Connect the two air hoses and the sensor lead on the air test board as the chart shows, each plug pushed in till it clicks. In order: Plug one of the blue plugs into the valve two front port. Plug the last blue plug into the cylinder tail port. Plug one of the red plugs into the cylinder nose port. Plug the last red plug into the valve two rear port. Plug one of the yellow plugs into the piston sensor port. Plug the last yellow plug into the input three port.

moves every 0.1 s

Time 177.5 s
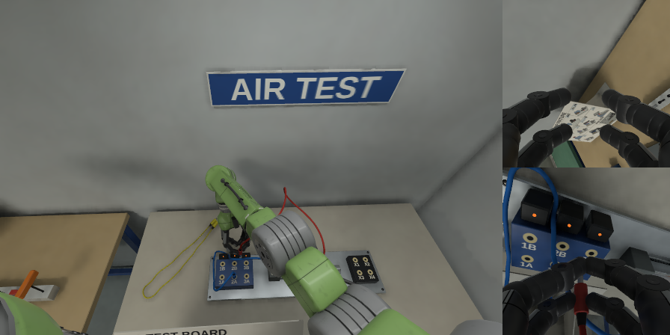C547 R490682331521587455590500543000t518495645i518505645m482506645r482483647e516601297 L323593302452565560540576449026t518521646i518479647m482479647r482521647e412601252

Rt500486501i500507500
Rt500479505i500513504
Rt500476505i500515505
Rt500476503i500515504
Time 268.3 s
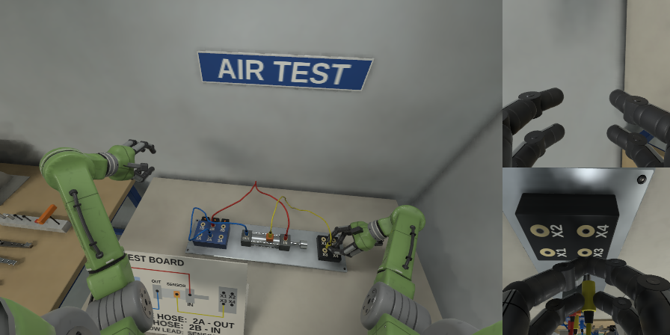C547 R574693336438578503494500400000t518496645i518506645m482513646r482491645e570629272 L417621373515564575487577437040t518528646i518472646m482472647r482528647e437626271

R499500499
hold
hold
hold
hold
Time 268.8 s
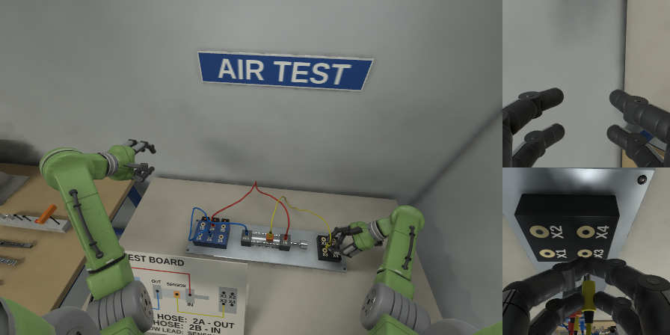C547 R574693336438579503494500400000t518496645i518506645m482513646r482491645e570629271 L417621373515564575487577437040t518528646i518472646m482472647r482528647e437626271

R499499499
hold
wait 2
Rt500488501i500507500
Rt500484503i500509502
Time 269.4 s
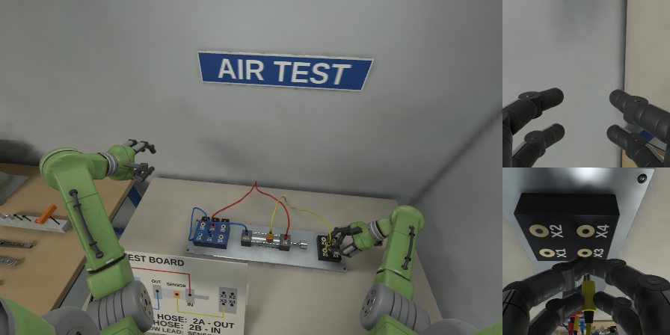C547 R574693336438579503494500400000t518494645i518505645m482513646r482491645e570629271 L417621373515564575487577437040t518528646i518472646m482472647r482528647e437626271

Rt500476506i500515505
Rt500476504i500515505
Rt500475502i500515504
Rt500475500i500516503
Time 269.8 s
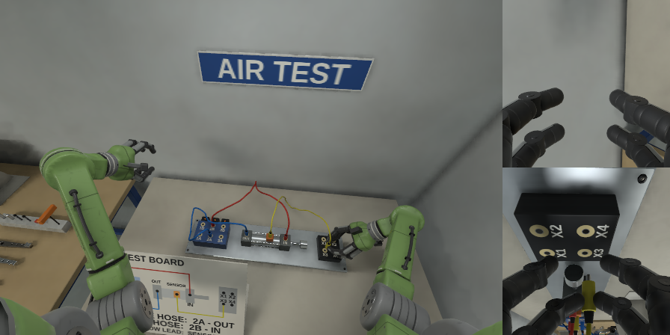C547 R574693336438579503494500400043t518463651i518523650m482513646r482491645e570629271 L417621373515564575487577437040t518528646i518472646m482472647r482528647e437626271

Rt500475498i500516502
Rt500478496i500516501
Rt500482496i500516500
Rt500488497i500516499
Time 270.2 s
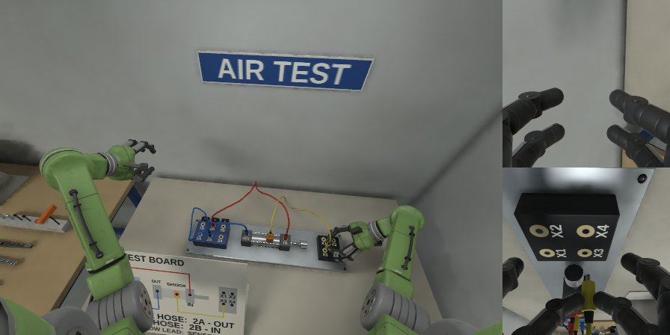C547 R574693336438579503494500400093t518434647i518543652m482513646r482491645e570629271 L417621373515564575487577437040t518528646i518472646m482472647r482528647e437626271

hold
hold
Rt500499501i500506497
Rt500494499i500516496
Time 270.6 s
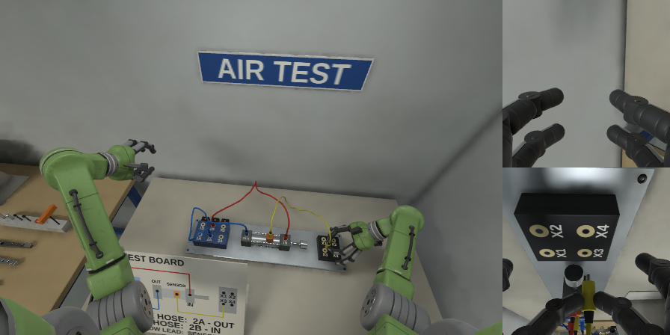C547 R574693336438579503494500400110t518427646i518554651m482513646r482491645e570629271 L417621373515564575487577437040t518528646i518472646m482472647r482528647e437626271

Rt500493498i500516496
Rt500490496i500516496
Rt500491496i500513496
Rt500492496i500510496
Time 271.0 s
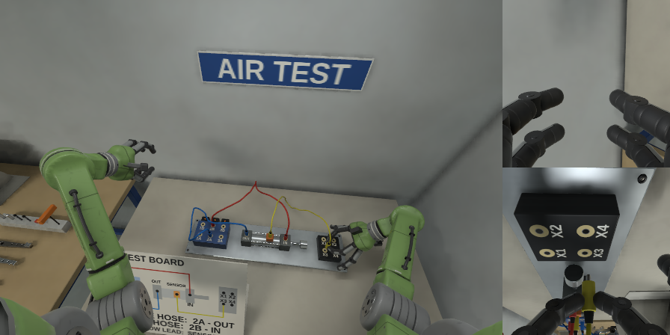C547 R574693336438579503494500400126t518416643i518573646m482513646r482491645e570629271 L417621373515564575487577437040t518528646i518472646m482472647r482528647e437626271

Rt500494497i500509497
Ri500507498
hold
hold
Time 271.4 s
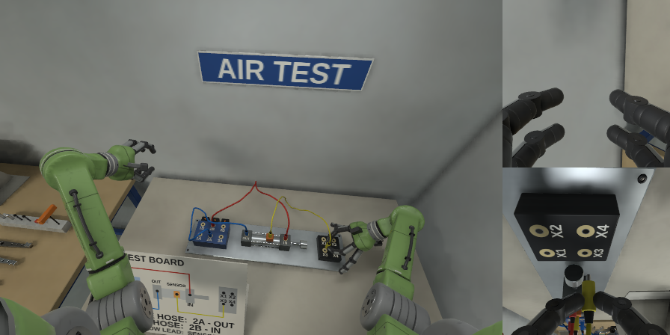C547 R574693336438579503494500400126t518410639i518584643m482513646r482491645e570629271 L417621373515564575487577437040t518528646i518472646m482472647r482528647e437626271

R500501499
R500503500501500499500
R500504500
R500505500500500499500
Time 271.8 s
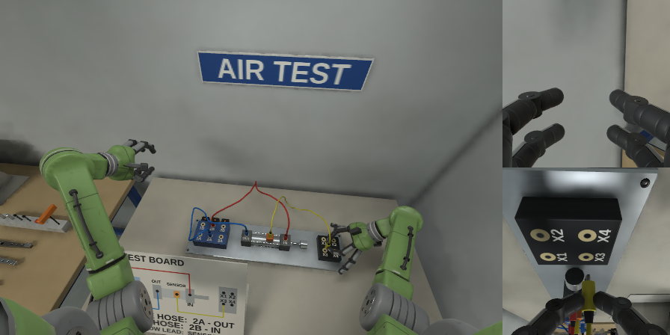C547 R574695336439579504494500400126t518410640i518584643m482513646r482491645e570630271 L417621373515564575487577437040t518528646i518472646m482472647r482528647e437626271

R500505500500500499500
R500505500500500498500
R500505500
R500505500
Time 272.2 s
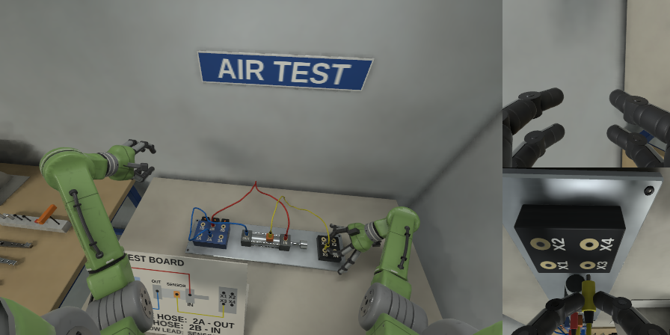C547 R574698337440580504494500400126t518410640i518583643m482513646r482491645e570630272 L417621373515564575487577437040t518528646i518472646m482472647r482528647e437626271

R500505499
R500504499
R500504499
R500503499
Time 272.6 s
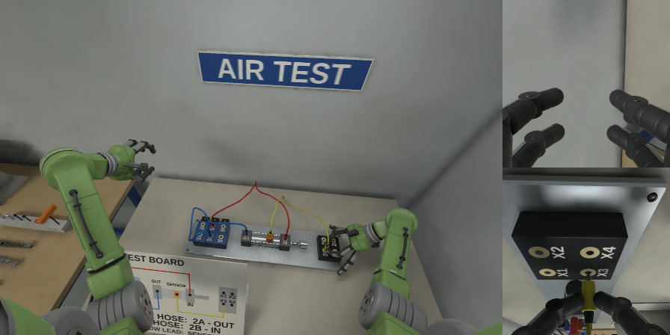C547 R574700337440580503494500400126t518410640i518583643m482513646r482491645e570631272 L417621373515564575487577437040t518528646i518472646m482472647r482528647e437626271

R500503499
hold
hold
R500500499
hold
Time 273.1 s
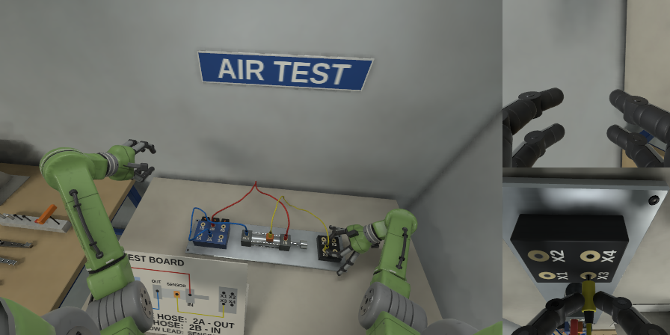C547 R574700337440580504494500400126t518410640i518583643m482513646r482491645e570631272 L417621373515564575487577437040t518528646i518472646m482472647r482528647e437626271

hold
hold
R499502499
R499504499
R499505499
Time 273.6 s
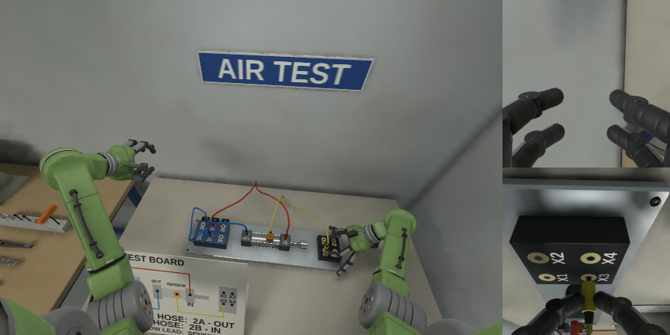C547 R574701337440580504494500400126t518410640i518583643m482513646r482491645e570631273 L417621373515564575487577437040t518528646i518472646m482472647r482528647e437626271

R499506499
R499507499
R499508499500500499500
R499509498
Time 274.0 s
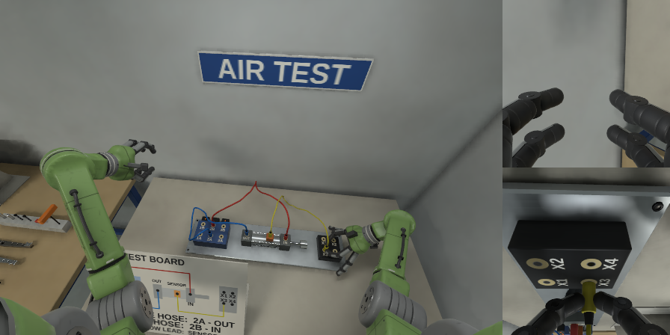C547 R574703338440580504494500400126t518410640i518583643m482513646r482491645e571631274 L417621374515564575487577437040t518528646i518472646m482472647r482528647e437626272

R499508499
hold
hold
hold
R499503499
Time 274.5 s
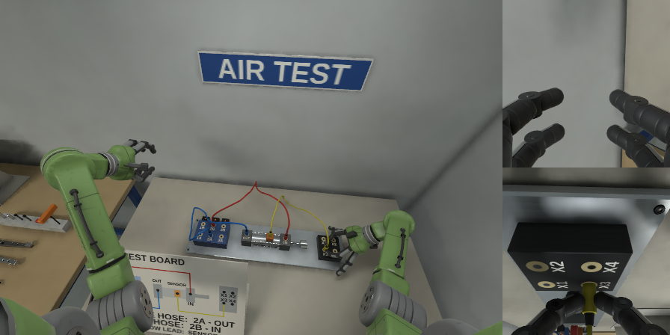C547 R575703338440580504494501400126t518410640i518583643m482514646r482491645e571632274 L417621374515564575487577437040t518528646i518472646m482472647r482528647e437626272

R499500498
R498498499
R499498499
R499498499
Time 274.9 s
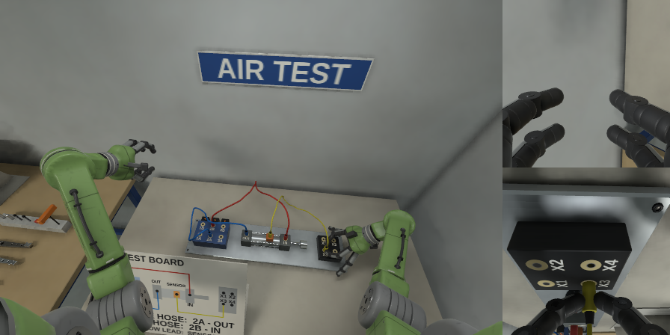C547 R574702337441580503494500400126t518410640i518583643m482513646r482491645e570632272 L417621373515564575487577437040t518528646i518472646m482472647r482528647e436626271

hold
R499500499
R499502499
R499502499
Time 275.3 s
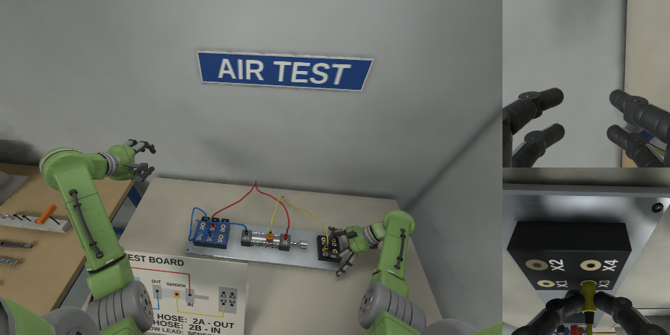C547 R574703337441581504494500400126t518410640i518583643m482513646r482491645e570632273 L417621373515564575487577437040t518528646i518472646m482472647r482528647e437626271

R499502499
hold
hold
Rt500501501i500501499m500503499r500496499
Rm500506499r500494499
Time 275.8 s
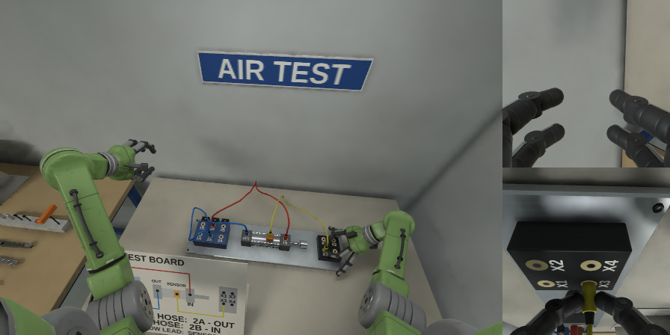C547 R574703337441580504494500400126t518411640i518584643m482515646r482490644e570632273 L417621373515564575487577437040t518528646i518472646m482472647r482528647e437626271

Rm500506499r500494499
Rt500502500m500507498r500494498
Rt500501500m500510500r500491500
Rm500509502r500488503
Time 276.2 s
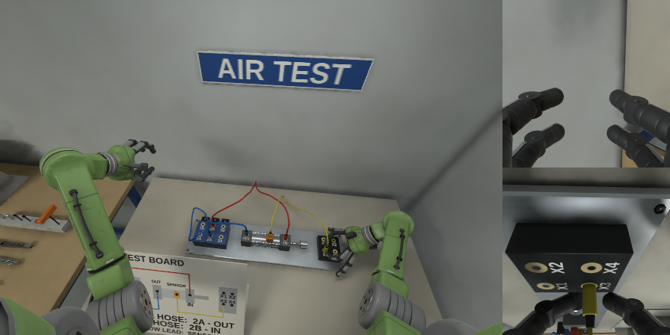C547 R574703337441581504494500400126t518413640i518584642m482524645r482481643e570632272 L417621373515564575487577437040t518528646i518472646m482472647r482528647e437626271

Rm500506502r500489503
Rt500499500m500502501
Rr500497501
hold
